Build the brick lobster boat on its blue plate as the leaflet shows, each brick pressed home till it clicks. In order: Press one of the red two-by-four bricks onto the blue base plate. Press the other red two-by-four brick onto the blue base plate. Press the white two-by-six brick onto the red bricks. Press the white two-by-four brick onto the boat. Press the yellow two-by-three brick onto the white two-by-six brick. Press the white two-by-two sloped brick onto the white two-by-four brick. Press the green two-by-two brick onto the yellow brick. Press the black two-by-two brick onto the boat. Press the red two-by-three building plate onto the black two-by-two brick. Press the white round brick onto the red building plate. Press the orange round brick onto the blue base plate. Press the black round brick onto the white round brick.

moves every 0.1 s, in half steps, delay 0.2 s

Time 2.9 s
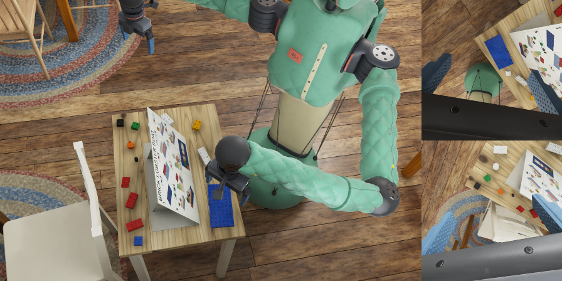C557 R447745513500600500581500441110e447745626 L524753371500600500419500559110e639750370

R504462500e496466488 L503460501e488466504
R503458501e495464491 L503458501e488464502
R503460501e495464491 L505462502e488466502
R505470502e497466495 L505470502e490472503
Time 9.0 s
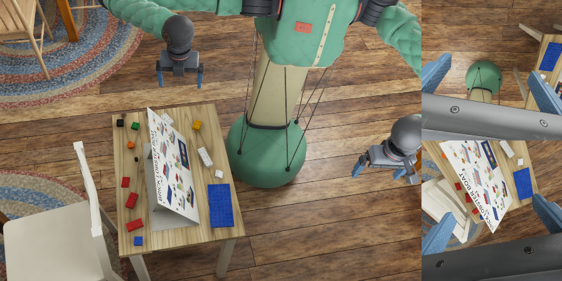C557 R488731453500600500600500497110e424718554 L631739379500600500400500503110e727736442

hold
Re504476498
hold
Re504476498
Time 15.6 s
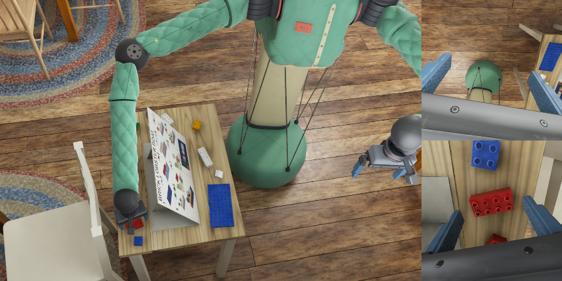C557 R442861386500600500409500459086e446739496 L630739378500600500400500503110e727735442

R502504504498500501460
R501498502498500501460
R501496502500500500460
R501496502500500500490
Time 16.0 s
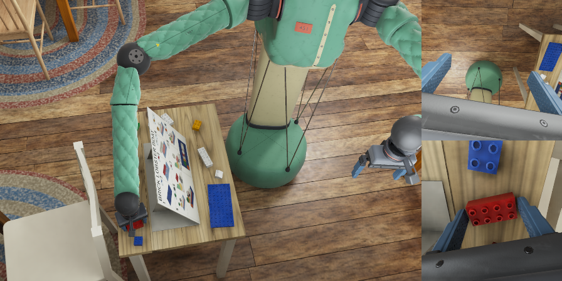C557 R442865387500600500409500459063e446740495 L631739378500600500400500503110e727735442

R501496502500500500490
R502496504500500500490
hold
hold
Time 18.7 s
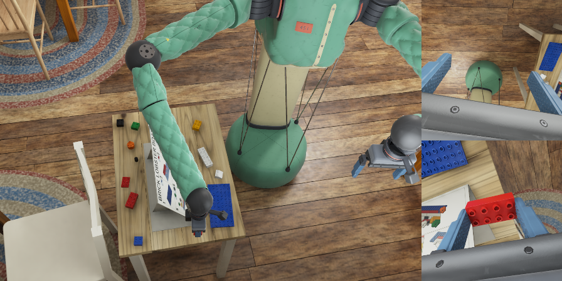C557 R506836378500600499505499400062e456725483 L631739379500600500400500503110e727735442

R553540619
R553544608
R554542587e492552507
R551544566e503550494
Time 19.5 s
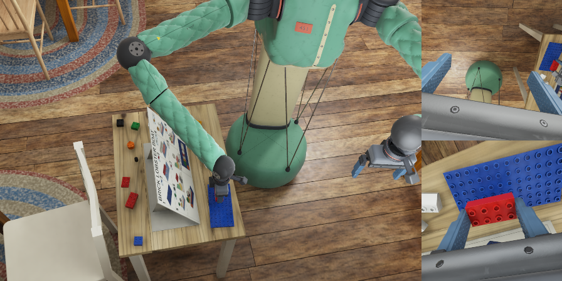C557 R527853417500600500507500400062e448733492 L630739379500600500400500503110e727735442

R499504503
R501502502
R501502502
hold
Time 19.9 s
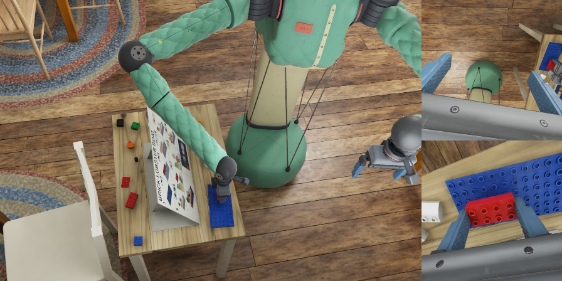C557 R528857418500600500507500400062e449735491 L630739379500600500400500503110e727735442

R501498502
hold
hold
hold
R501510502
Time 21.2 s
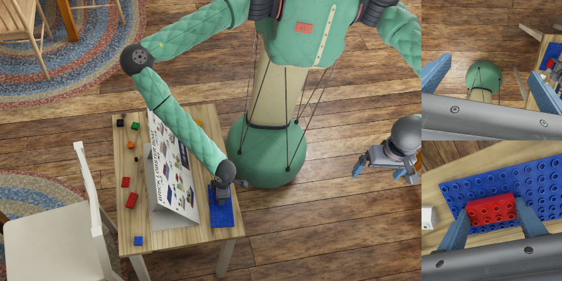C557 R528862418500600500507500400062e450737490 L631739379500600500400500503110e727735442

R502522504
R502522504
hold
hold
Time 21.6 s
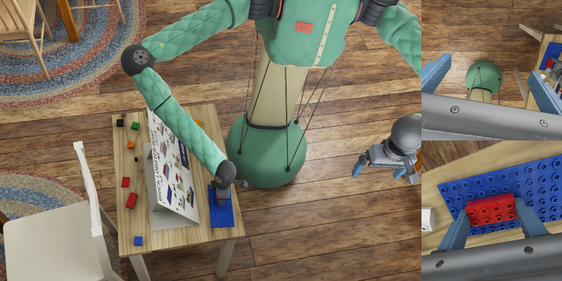C557 R528863418500600500507500400062e450738490 L630739379500600500400500503110e727735442

R502508504
R502500504500500500513
R502498504
Re509502488
hold
R502490504
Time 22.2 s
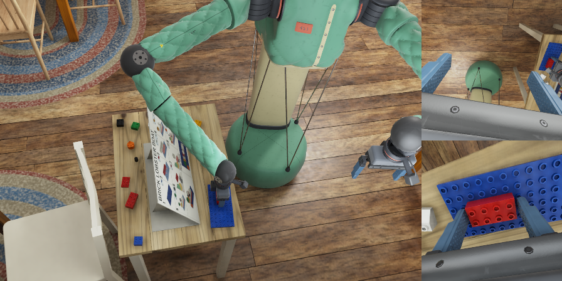C557 R528864418500600500507500400075e450738490 L630739378500600500400500503110e727736442

R502480504
R501462502
R498430501500494500500
R496402502500488500478
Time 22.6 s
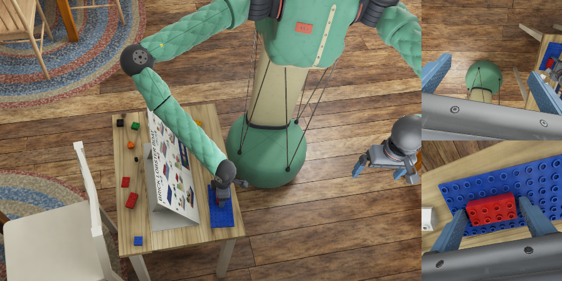C557 R528861418500600500507500400075e449736491 L631739379500600500400500503110e727735442

R487376500500480500500e482448526
R479370502500476500500e480446531
R467362502500474500500e478450539
R455366501501472502500e475462546
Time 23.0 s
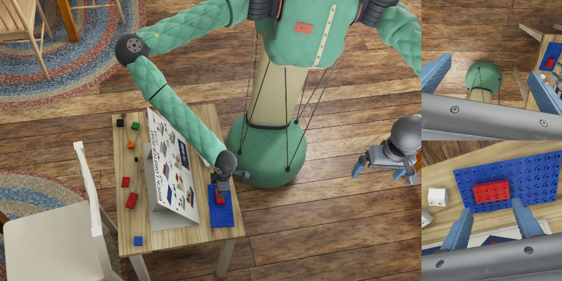C557 R526844418500600500515500401053e445729496 L630739378500600500400500503110e727735442

R445370500501470502500e476466547
R434376499503470501500e475472550
R425386500502470499500e476480552
R416394500500468500500e479482550
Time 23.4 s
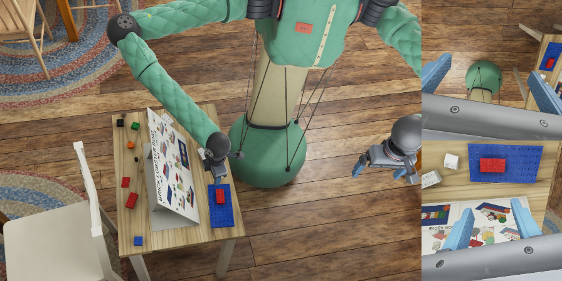C557 R515812418500600499538499407053e436718513 L630739379500600500400500503110e727735442

R405406501501468502500e482490546
R394414501501468502500e481496549
R385434501501468502500e485504540
R376452497501468502500e486508537
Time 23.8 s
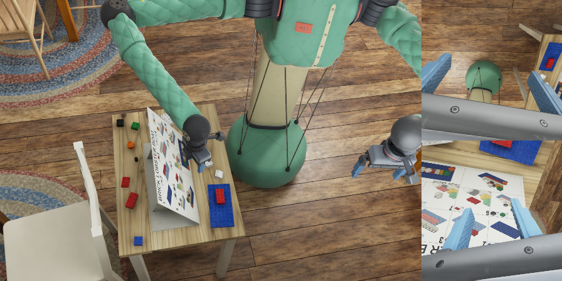C557 R496791418500600500558499419053e430716528 L631739379500600500400500503110e727735442

R370480495501468502500e491510525
R369508493501468502500e493514517
R375542492500468500500e497518506
R391568491500468500500
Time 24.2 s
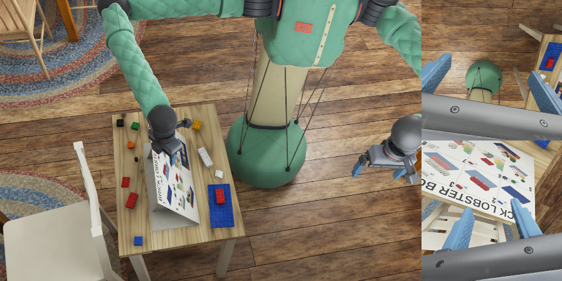C557 R469784417500600500576500435053e427719538 L630739379500600500400500503110e727736442

R412592493499470503500
R425610492499472503500
R446620493499474503500
R459630495498474501500e513518452
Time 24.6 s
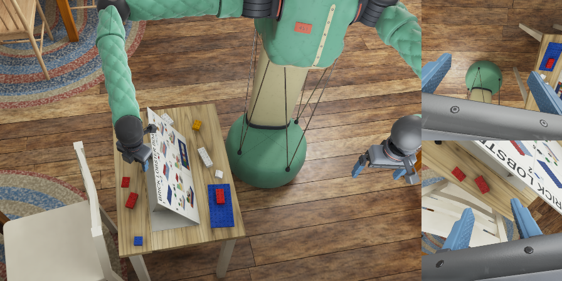C557 R449797415501600500587499452053e426723539 L630739379500600500400500503110e727736442

R473632496498478501500
R483632498498482501500
R491628500
R496618500
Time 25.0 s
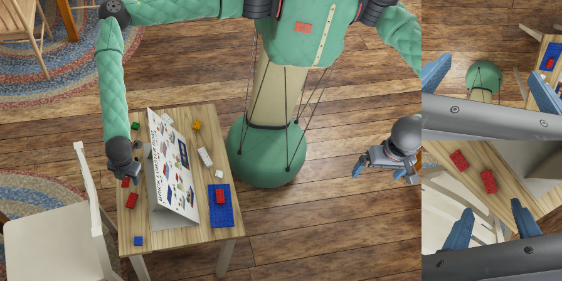C557 R438827413501600501595500470053e428729532 L630739379500600500400500503110e727735442

R501594502
R504574503
R504548503
R504526503
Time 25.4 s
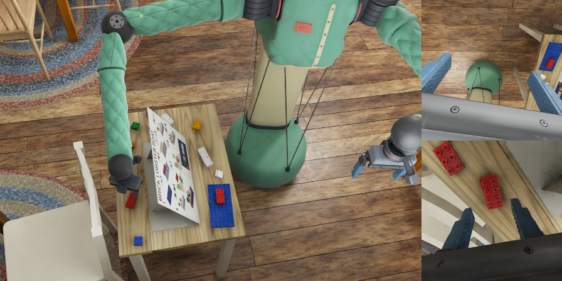C557 R437849413500600501596500472053e430734526 L630739378500600500400500503110e727735442

R504508503
hold
hold
R501496502
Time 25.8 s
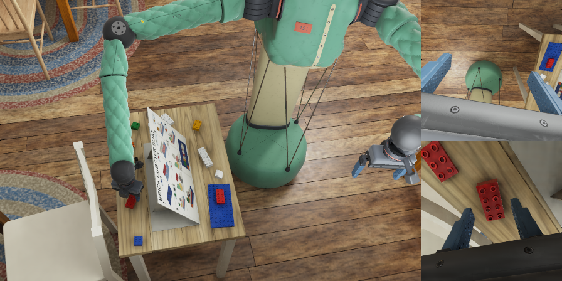C557 R437857413500600500596500472053e431737523 L631739379500600500400500503110e727735442

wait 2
R503510501
R500524500
R501530502500498500500
R501528502500498500460
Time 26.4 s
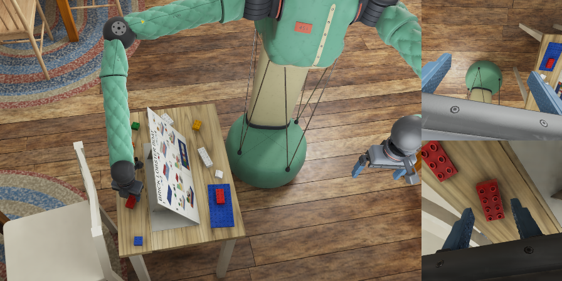C557 R437858413500600500596500472053e431737523 L631739379500600500400500503110e727735442

R501518502500500500460
R502506504498500501460
R504498503498500501468
hold
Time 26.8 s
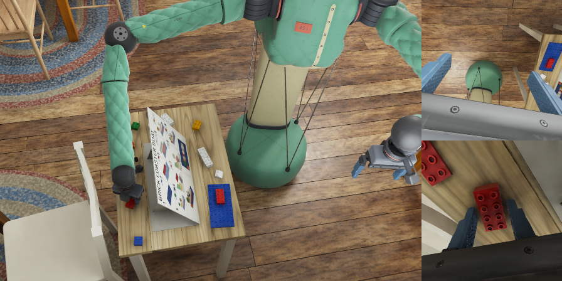C557 R436865412501600500596500472031e432740520 L630739378500600500400500503110e727735442

hold
hold
hold
hold
R501482502
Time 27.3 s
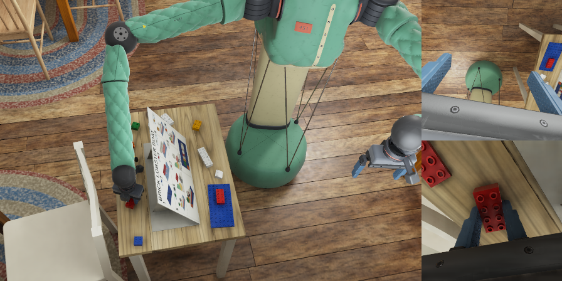C557 R437865413500600500596500473030e432740520 L631739379500600500400500503110e727735442

R501464502
R504432498
R502406492501498502500
R506384477501496502500
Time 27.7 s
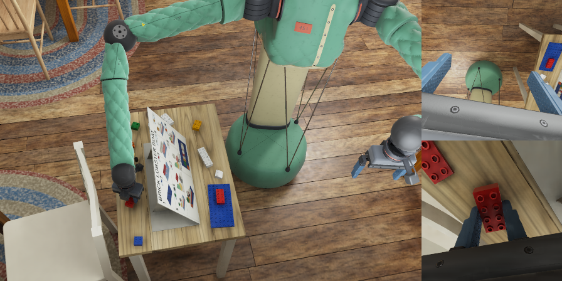C557 R437860412500600500596500473030e432739522 L630739378500600500400500503110e727735442

R509376461502494499500
R516378446502494499500e518472454 Le486502494
R520388432500492500500e527472436
R528394421500492500500e535472422
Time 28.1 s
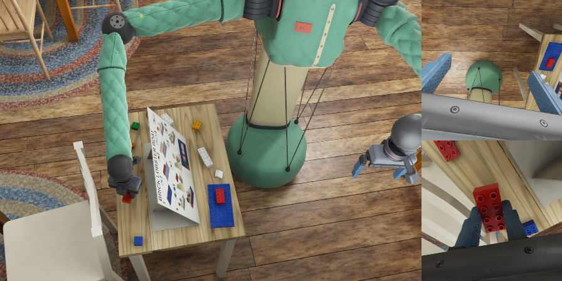C557 R438837406500600500597500476030e430733525 L631739379500600500400500503110e728735442

R536402415500492500500
R545416410501494502500
R557424403498492501500
R571438405498492501500
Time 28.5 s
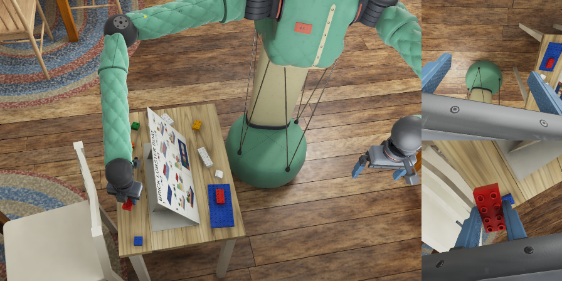C557 R445814386500600500598500482030e437725510 L631739378500600500400500503110e727735442

R584456411500492500500e574492389
R601476423500492500500e576494397
R615494440498492501500
R617518473499492503500
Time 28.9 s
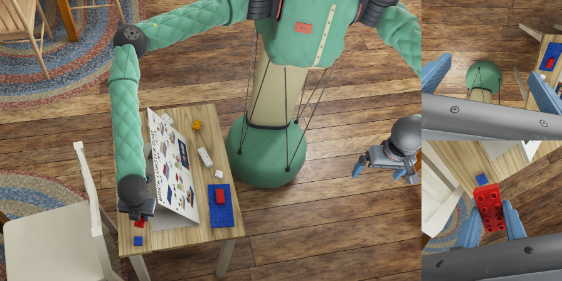C557 R462805366501600500599499488030e449721491 L631739378500600500400500503110e727735442

R623532500498492501500
R617546528499492498500e528516467
R612552547499492498500e520520473
R602554559500492500500e512524484
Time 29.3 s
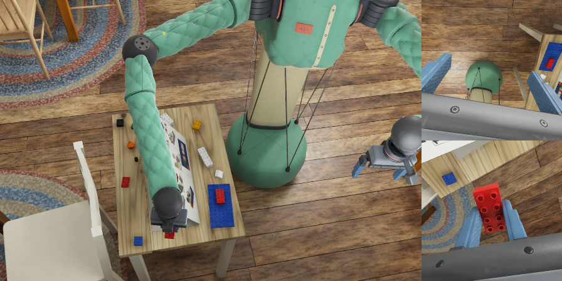C557 R488812364500600500600500494030e455722484 L630739378500600500400500503110e727735442

R595560567502492499500e510530485
R590564574502492499500e508528489
R586566579500492500500e508528489
R579568583500492500500e505530493
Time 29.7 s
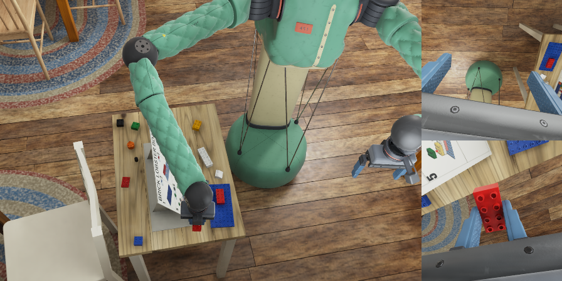C557 R506824375500600500600500499030e454724485 L631739379500600500400500503110e727735442

R572568584499494498500e508532489
R562568578501494497500e509532488
R552568567e512532484
R537562548500496500500
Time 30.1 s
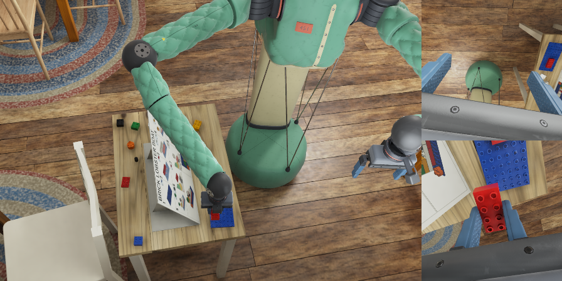C557 R524841394500600500600500505030e453730486 L631739379500600500400500503110e727735442

R522554532
R511540517
R503526505
R501512502
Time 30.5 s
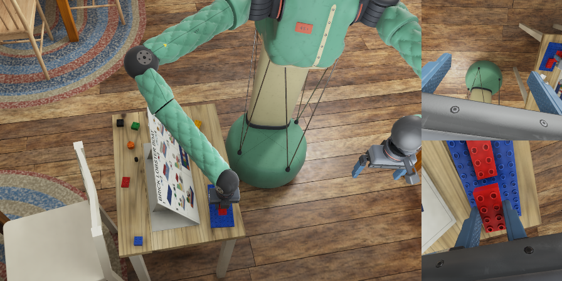C557 R529853401500600500600500507030e455735484 L631739378500600500400500503110e727735442

R501504502
R504500503
R504500503
R503500501
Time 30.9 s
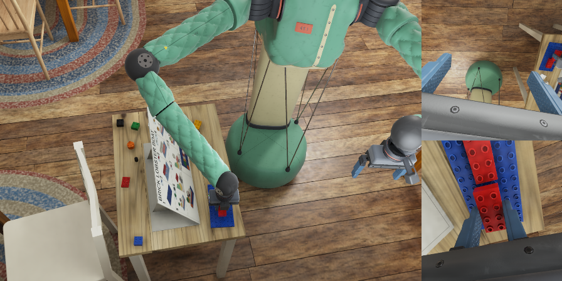C557 R529856401500600500600500506030e455736484 L630739379500600500400500503110e727735442

R501500502
hold
hold
hold
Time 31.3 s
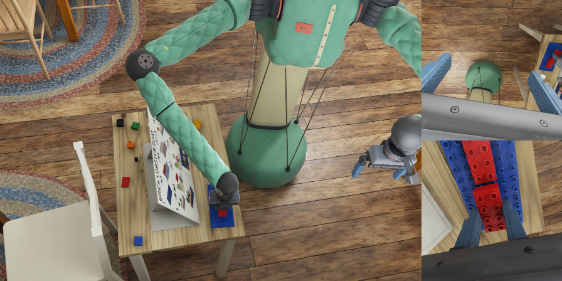C557 R529856401500600500600500506030e455737484 L630739378500600500400500503110e727735442

R503506501501500502500
R503516501
R503520501
R501518502500500500500
R500512504
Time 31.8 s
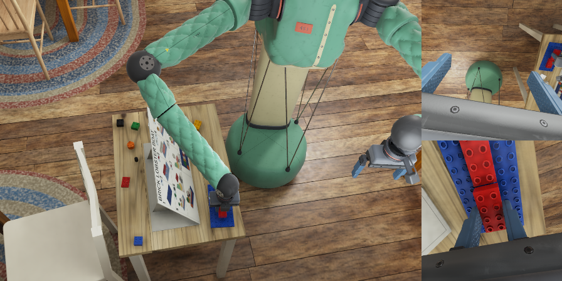C557 R529860401500600500600500506030e456738482 L631739378500600500400500503110e727735442

R500506504
R502502504
R502504504
R501506502
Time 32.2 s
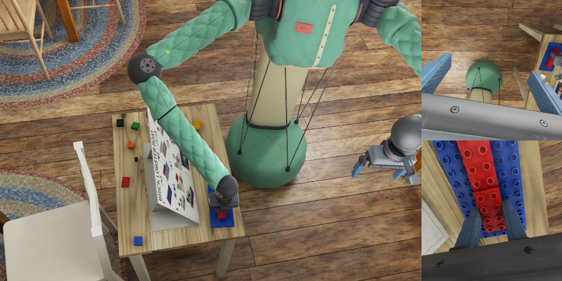C557 R529862401500600500600500507030e456739482 L630739379500600500400500503110e727735442

R501510502
R501518502
R501522502
hold
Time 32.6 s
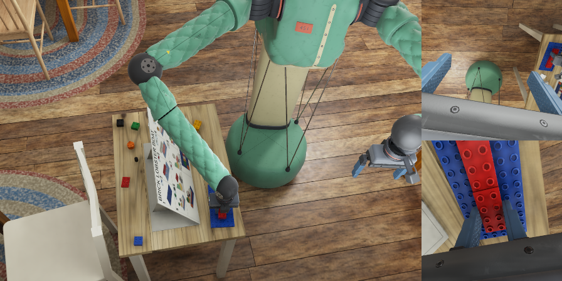C557 R529862402500600501600500507030e457740482 L631739379500600500400500503110e727735442

hold
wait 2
R501508502
R502500504500500500513
R502498504
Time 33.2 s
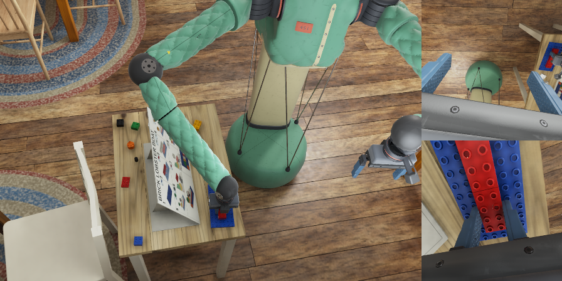C557 R529863402500600500600500507030e457741482 L631739379500600500400500503110e727735442

Re513502486
hold
R502492504
R502482504
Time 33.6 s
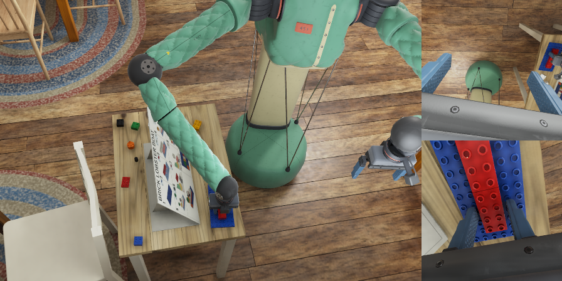C557 R529864401500600501600500507043e457740481 L630739378500600500400500503110e727735442

R502470504
R499454510500496500500
R494444526500494500510
R486448558500490500500
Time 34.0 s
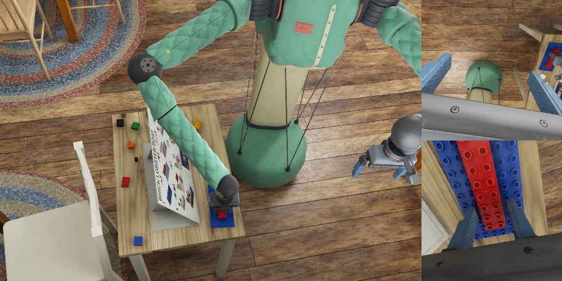C557 R529860402500600500600500507043e455737483 L631739379500600500400500503110e727735442

R477460588500486500500e458484552
R470472609500484500500e451488565
R469482619500482500500e450496572
R471494618501480502500e452502571
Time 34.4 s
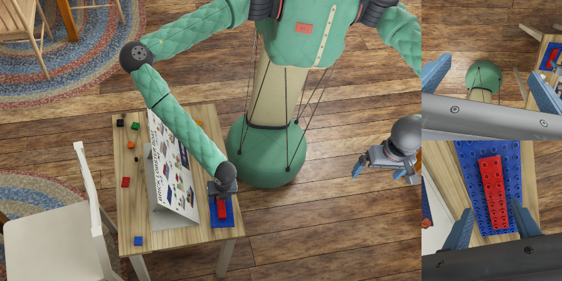C557 R526851412500600500599500514053e448733492 L630739378500600500400500503110e727735442

R470500621503480501500e455504577
R472504617502480499500e455526590
R471510615500480500500e457532593
R472514608500484500500
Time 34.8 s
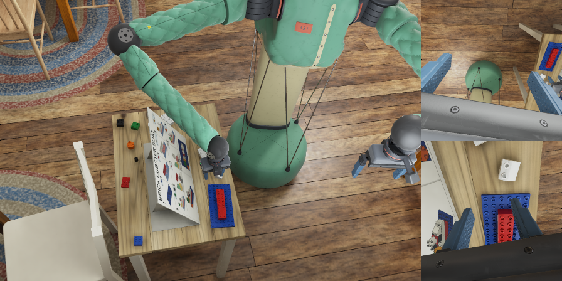C557 R519849437500600500596500528053e436732511 L630739379500600500400500503110e727735442

R477516592500488500500
R484516575500490500500
R487518557500492500500
R492518532
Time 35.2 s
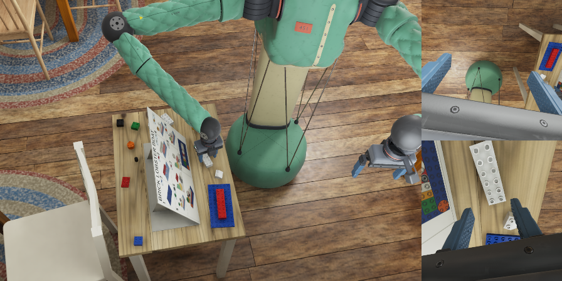C557 R513853462500600499592500540053e427738535 L630739379500600500400500503110e727735442

R499516514503498501500
hold
R501500502500500500500
hold
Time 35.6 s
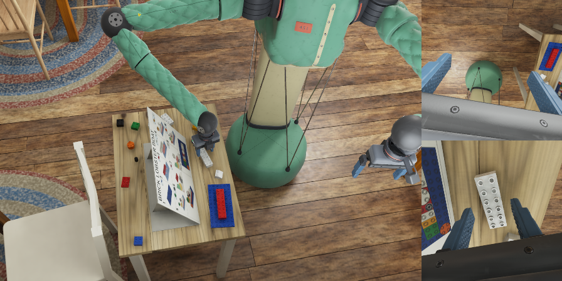C557 R511856467500600500590500543053e426739537 L631739379500600500400500503110e727735442

hold
hold
hold
R503498501
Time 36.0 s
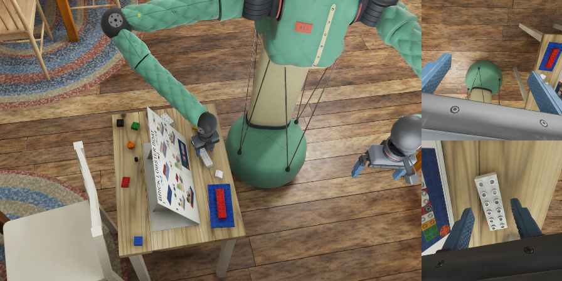C557 R511857467500600500590500543053e426739538 L630739379500600500400500503110e727735442

R504500500
hold
hold
hold
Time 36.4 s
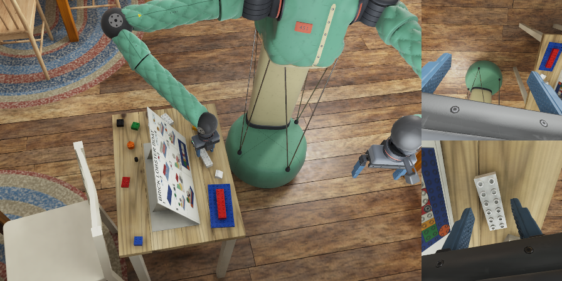C557 R511857467500600500590500543053e426739537 L631739378500600500400500503110e727735442

R501510502
R501524502
R503532501
R502530499500500500460e510524476
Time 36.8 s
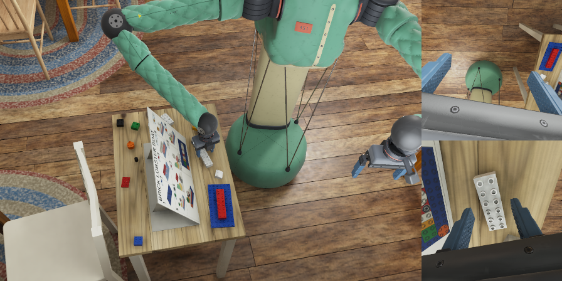C557 R511858467500600500590500543053e427739536 L631739379500600500400500503110e727735442

R501518502500500500460
R500508504500500500460
hold
R502498504498500501468
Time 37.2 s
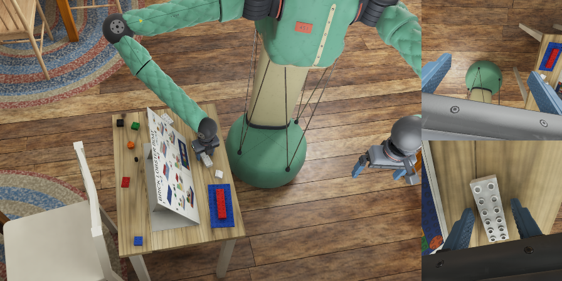C557 R511865467500600500590500543043e428743534 L630739378500600500400500503110e727735442

hold
R501498502500500500500
hold
hold
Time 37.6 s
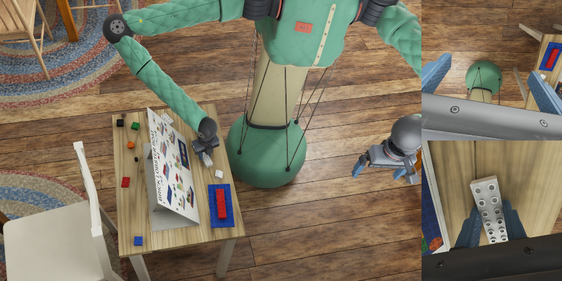C557 R511865467500600500590500543030e428743534 L631739379500600500400500503110e727735442

hold
R503482501
R504464498
R507438483500506500500
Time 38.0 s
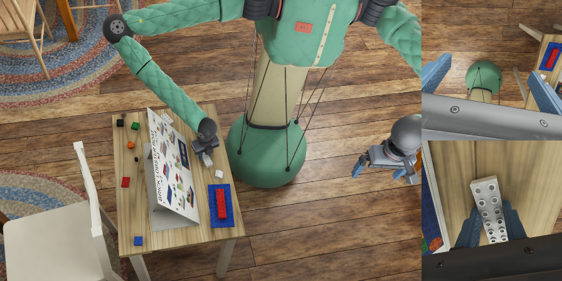C557 R511865467500600500590500543030e428743534 L630739379500600500400500503110e727735442

R513422461500512500500
R524426426500516500500
R532444394501518502500e532488403
R539464374501520502500e543490381
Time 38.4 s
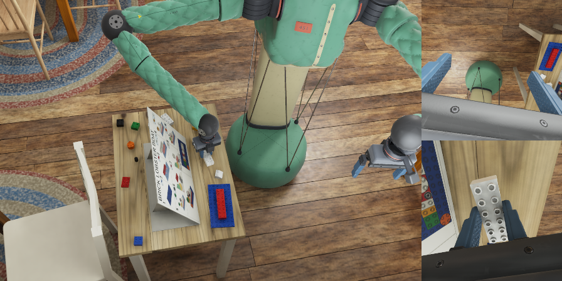C557 R513852461500600500593500537030e427740536 L631739379500600500400500503110e727735442

R539482370500520500500e551492379
R537498375498520501500e557500383
R537504375498522501500e562512387
R536512381498520501500e564520395
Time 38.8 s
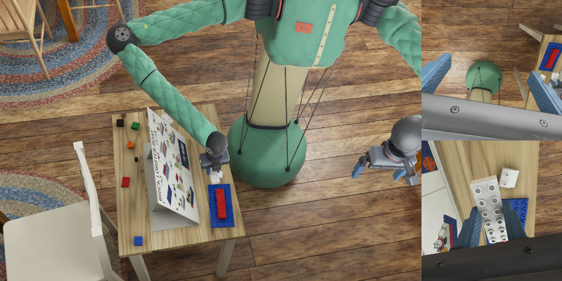C557 R520846435500600501597500524030e434738515 L631739378500600500400500503110e727735442

R530518395497516499500e563518407
R527522415497512499500
R519524438498508501500
R511522465498506501500
